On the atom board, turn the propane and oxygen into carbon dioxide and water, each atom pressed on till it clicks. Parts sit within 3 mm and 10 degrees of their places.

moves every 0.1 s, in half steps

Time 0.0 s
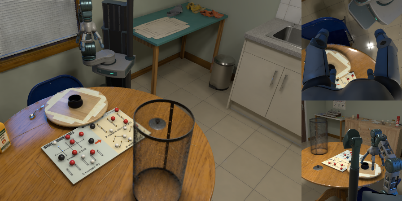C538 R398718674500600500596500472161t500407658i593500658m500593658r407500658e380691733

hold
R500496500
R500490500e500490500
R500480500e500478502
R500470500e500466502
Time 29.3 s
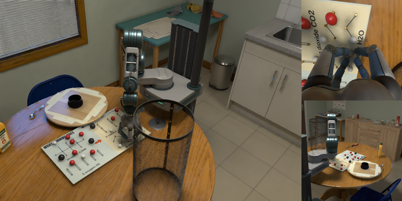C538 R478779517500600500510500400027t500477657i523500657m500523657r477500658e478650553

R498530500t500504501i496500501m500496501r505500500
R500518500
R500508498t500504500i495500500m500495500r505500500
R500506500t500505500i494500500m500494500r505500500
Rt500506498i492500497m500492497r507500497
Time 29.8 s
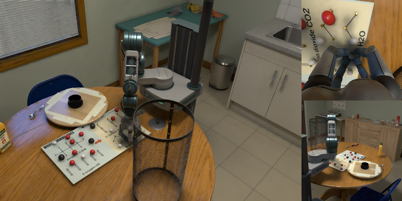C538 R478782517500600500510500400019t500481658i520500658m500519658r482500658e478652549

Rt500510495i485500493m500487493r513500493
R498504500t500513493i480500489m500482490r518500490
R498488500m500483490
R498472502t500511494i482500490r516500491
R505460507500496502500
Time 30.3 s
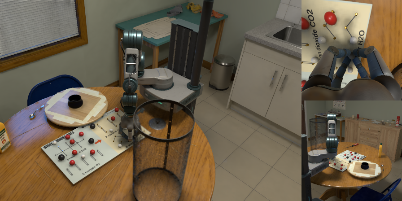C538 R478778517500600500510500400016t500483657i518500657m500517657r483500657e478650552

R510462512500492502500
R518474517500486500500
R523484523500482500500
R530492532500476500500
R537494538500470500500
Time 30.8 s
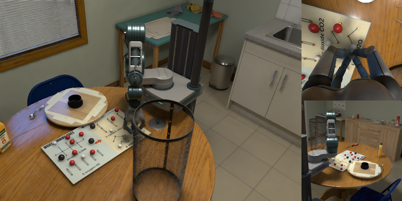C538 R484773524499600499527500404016t500482657i518500657m500517657r483500657e481645559

R541498540502468500500
R541502540502468500500
R539506540500468498500e516502527
R537508540500470498500e514504530
R529506534500476500500e515504520
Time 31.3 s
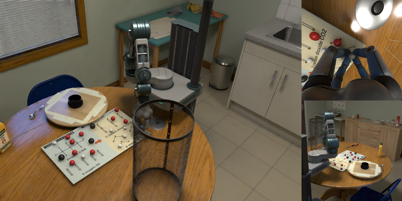C538 R493773533500600499551500414016t500482657i518500657m500517657r483500657e486644566

R524506519500482500500e512502512
R513504510e505500505
Re502504502
hold
hold
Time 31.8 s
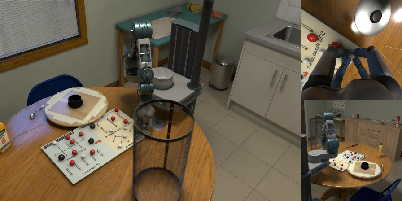C538 R497774536500600499558500418016t500482657i518500657m500517657r483500657e488644567

R500518500t500515492i477500486m500478487r522500487
R500532498t500526483i461500470m500462471r538500471e507522477
R500532498t500537471i449500449m500450450r550500450e506522483
R500522500i449500449
R500520500500498500500
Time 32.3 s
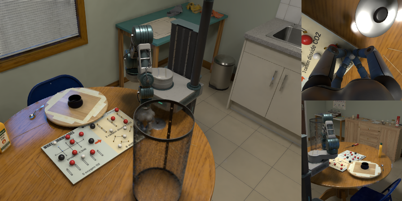C538 R497781536500600500558500418013t500484656i517500656m500516656r485500656e489649563

R500522500r549500450
R500526500
R498530500
R498532500
R498528500
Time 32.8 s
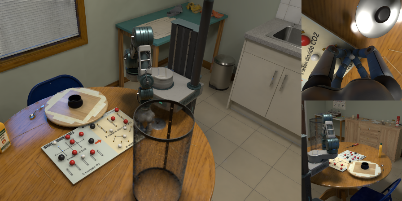C538 R497782536500600499558499419013t500484656i517500656m500516656r485500656e490650561

R498502498500500500500
hold
hold
R500502498
hold
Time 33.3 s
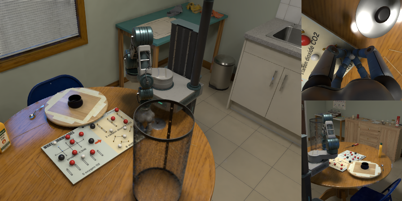C538 R497782536501600500558499419013t500484656i517500656m500516656r485500656e489650562

Rt500533475i453500456m500453456r546500456
Rt500516490i475500484m500475484r525500484
Rt500499500i501500500m500501500r499500500
Rt500498500i503500500m500503500r497500500
Rt500497500i503500500m500503500r497500500
R500502498
hold
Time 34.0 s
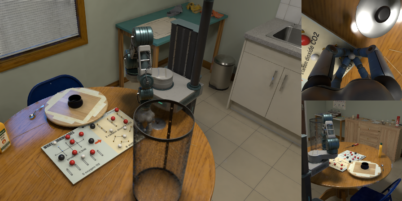C538 R497782536500600499558499419021t500480656i520500656m500519656r481500656e489650561

R500488498m500501500
R500472500r499500500
R495462503500498500500
R489460507500492500500t500497501i504500501m500504501r495500501
R480470511502486500500t500496501m500505501r495500501
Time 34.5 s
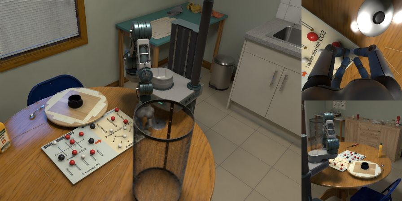C538 R495774537500600499562499421024t500478656i522500657m500521657r479500656e487645568

R471484516502480500500t500496501i504500501r495500501e483490534
R462494523500472500500t500497501e483500538
R456500528500466502500m500502500e484502530
R458504524500468502500i501500500r499500500e485502522
R467506518500476500500e487506518
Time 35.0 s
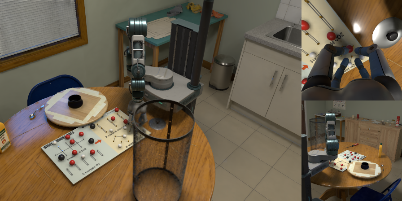C538 R485773543500600500580500440032t500475657i525500657m500525657r475500657e483644576

R480504511500486500500
R493502505
hold
hold
R500516500
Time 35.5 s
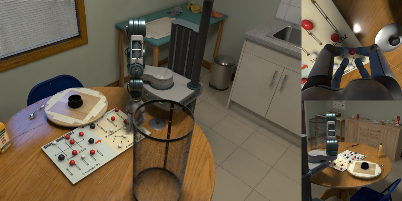C538 R484774544500600499582500443032t500475657i525500657m500526657r475500657e482645578

R500530498
R500534498
R500528500t500505500i496500500m500496500r504500500
R500520500
R500510500t500505500i496500500m500496500r504500500
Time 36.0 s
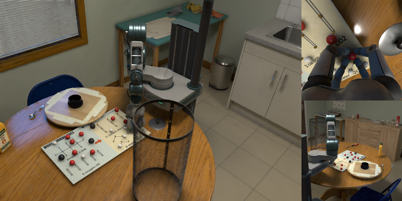C538 R484781543500600500582500443027t500478658i523500657m500523657r477500657e482649571

Rt500504500i495500500m500496500r504500500
Rt500503498i495500498m500495498r504500498
R500502500t500510494i484500492m500484492r516500492
R500500500t500517490i474500485m500474485r526500485
R500486500t500514493i479500489m500479489r520500489
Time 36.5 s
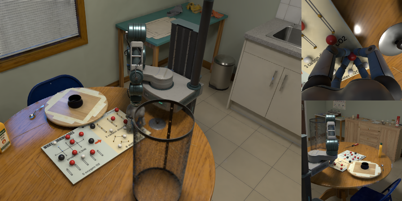C538 R484781544500600500582500443021t500481656i520500657m500521657r480500656e482649570

R500472500t500512494i481500490m500481490r519500490
R503464494500502500500
R506464485502508500500
R514478462502522500500
R520494446500530500500
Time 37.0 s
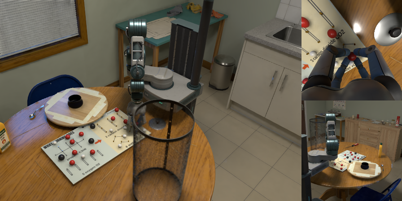C538 R486773538500600500576500434021t500481656i520500657m500521657r480500656e482645574

R515502462500522500500t500514494i478500488m500478488r521500489
R506500487t500515492i476500485m500475485r524500486
R500500500t500514493i478500487m500477487r522500488
Rt500511495i481500490m500481490r518500490
R500504500t500514493i477500487m500476487r523500487
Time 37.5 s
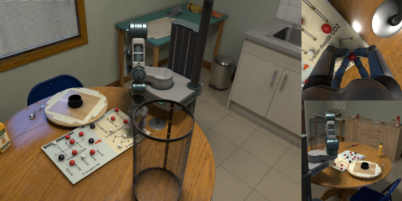C538 R487774535500600500571500430021t500481656i520500656m500521657r480500656e483646571

R500516500t500523486i465500475m500464475r535500475
R500530502t500527483i461500470m500460470r539500470
R500530500r539500470
R500524500m500460470r539500471
R500520500
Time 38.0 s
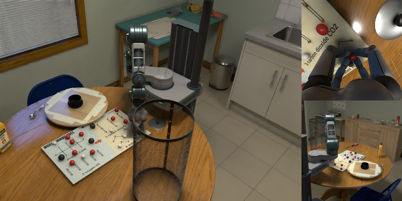C538 R487780535500600500571500430020t500482656i519500656m500520656r481500656e484650566

R500522500
R500524500
R500530500t500528481i459500468m500458468r541500468
R500532500t500532478i455500462m500455462r545500462
R500528498t500535475i452500456m500451456r548500456
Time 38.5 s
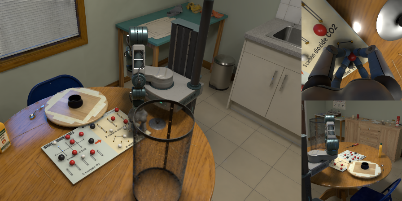C538 R487782535500600499571500430019t500482655i519500656m500520656r481500656e484651564

R500514498t500536473i450500453m500450453r550500453
R500502498e501504506
R500498498
R500496498
hold
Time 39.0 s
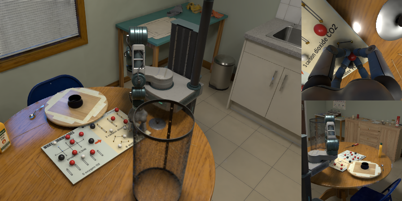C538 R487782535500600500571500430019t500482655i519500656m500520656r481500656e484651566

hold
Rt500520488i470500480m500470480r530500480
R500496498t500499500i501500500m500499500r501500500
Rt500498500i502500500m500502500r498500500
Rt500497500i503500500m500503500r497500500
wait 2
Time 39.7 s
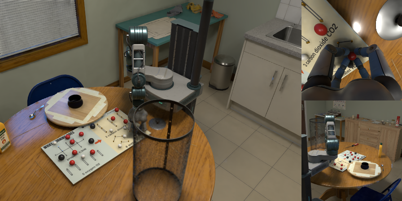C538 R487781535500600500571500430026t500478656i523500656m500523656r478500656e484651566

R500492500m500500499
R500480500m500499500
R497470504t500501500
R493464509t500498501i501500501m500501501r498500501
R479468519500502500500t500496501i504500501m500504501r496500501
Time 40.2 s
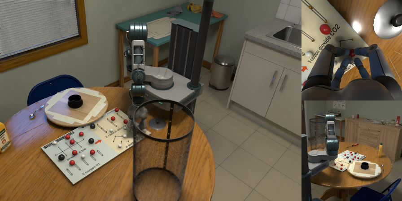C538 R486775535500600500571500430026t500478656i523500656m500523656r477500656e483647571

R463478535500506500500t500495501r496500501
R446488551500508500500m500504501r496500501
R434498563500508500500t500498501
R436506564500508500500i501500500e477500549
R448508551502508500500e484506542
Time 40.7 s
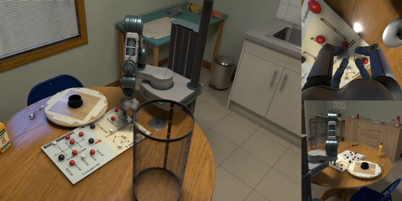C538 R473773549500600499567500425036t500472657i527500657m500527657r473500657e477644583

R469506532
R486504512
hold
hold
hold
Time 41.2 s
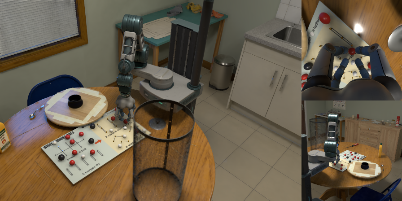C538 R468774553500600500565500424036t500472658i527500657m500527657r473500657e476645586

R500516498
R500530498
R500534498
R500528500t500505500i495500500m500496500r505500500
R500518502i491500500
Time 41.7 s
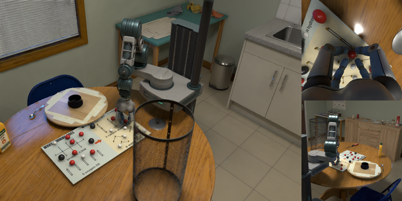C538 R468780553500600500565500424035t500473658i527500657m500527657r473500657e474648580

R500510500t500506500i496500500m500496500r505500500
Rt500506500i495500500m500496500r505500500
Ri496500500m500496500r505500500
Rt500501500i499500500m500495500r501500500
R500498500t500505497i494500497m500494497r507500497
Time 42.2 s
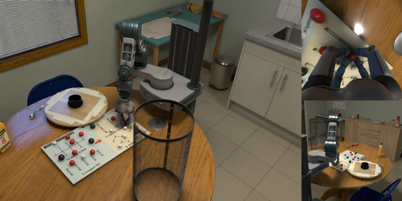C538 R468781553500600500565500424024t500479658i521500658m500522658r478500658e474649579

R500486500t500512494i483500491m500483492r518500491
R500472502t500519489i473500484m500474484r528500483
R501464506t500520489i472500483m500472483r529500482
R501466510e510484542
R501480520e511490540
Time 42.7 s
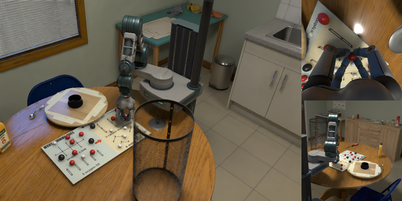C538 R469775554500600500565500424020t500481657i519500657m500520657r480500657e476645586

R502492529e508496529
R501500518
hold
hold
hold
